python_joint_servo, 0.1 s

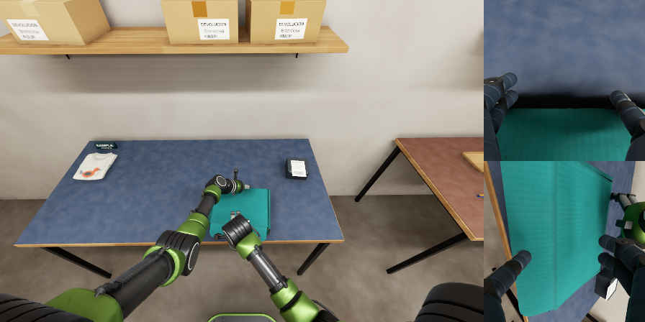R joints -39 -1 101 -3 -96 34, 481 24 131, 71 6 -71, 70 5 71, 79, tips 0 -49 146, 12 48 147, -12 48 147. L joints -12 29 45 52 -47 49, 736 26 74, 64 -6 -77, -16 -99 -5, 110, tips 0 64 145, 12 -63 146, -12 -64 147. Torso joints 749. Base. Head 0 48. Camera 113 0 953, 67 0 -74, 0 -100 0
right.servo_j([-0.682, -0.019, 1.769, -0.050, -1.674, 0.595])
right.gripper.move(0.079)
right.move_thumb(0.000, -0.049, 0.146)
right.move_index(0.012, 0.048, 0.147)
right.move_middle(-0.012, 0.048, 0.147)
left.servo_j([-0.211, 0.508, 0.781, 0.915, -0.827, 0.860])
left.gripper.move(0.110)
left.move_thumb(0.000, 0.064, 0.145)
left.move_index(0.012, -0.063, 0.146)
left.move_middle(-0.012, -0.064, 0.147)
torso.move(0.749)
base.move(0.000, 0.000, 0.000)
head.move(0.001, 0.837)

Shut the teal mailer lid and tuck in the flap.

right.servo_j([-0.696, -0.028, 1.778, -0.051, -1.675, 0.618])
right.gripper.move(0.058)
right.move_thumb(0.000, -0.037, 0.146)
right.move_index(0.012, 0.036, 0.147)
right.move_middle(-0.012, 0.036, 0.147)
left.servo_j([-0.212, 0.507, 0.780, 0.914, -0.826, 0.858])
left.move_thumb(0.000, 0.065, 0.145)
left.move_index(0.012, -0.063, 0.147)
left.move_middle(-0.012, -0.063, 0.147)
